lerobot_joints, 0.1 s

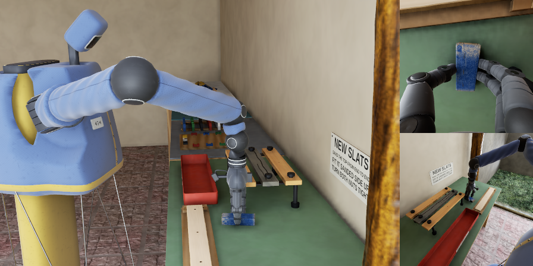R joints 111 38 -120 111 -69 9 64, 722 -205 27, 0 1 -100, -11 99 1, 40, tips 0 -31 175, 15 32 177, -15 32 177. Torso joints 599. Base. Camera 926 -1608 650, -22 95 -23, 97 22 -3
{"j1.pos": 110.8, "j2.pos": 37.8, "j3.pos": -119.5, "j4.pos": 110.8, "j5.pos": -68.6, "j6.pos": 9.3, "j7.pos": 64.1, "grip.pos": 26, "thumb_x.pos": 0.0, "thumb_y.pos": -30.6, "thumb_z.pos": 175.5, "index_x.pos": 15.2, "index_y.pos": 31.9, "index_z.pos": 177.4, "middle_x.pos": -15.2, "middle_y.pos": 31.9, "middle_z.pos": 177.1, "t1.pos": 598.7, "forward.pos": 0.0, "left.pos": 0.0, "turn_left.pos": 0.0}

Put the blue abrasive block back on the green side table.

{"j1.pos": 110.7, "j2.pos": 37.7, "j3.pos": -119.6, "j4.pos": 110.7, "j5.pos": -68.5, "j6.pos": 9.2, "j7.pos": 64.1, "grip.pos": 26, "thumb_x.pos": 0.0, "thumb_y.pos": -32.3, "thumb_z.pos": 175.5, "index_x.pos": 15.2, "index_y.pos": 33.5, "index_z.pos": 177.5, "middle_x.pos": -15.2, "middle_y.pos": 33.5, "middle_z.pos": 177.2, "t1.pos": 598.4, "forward.pos": 0.0, "left.pos": 0.1, "turn_left.pos": 0.0}
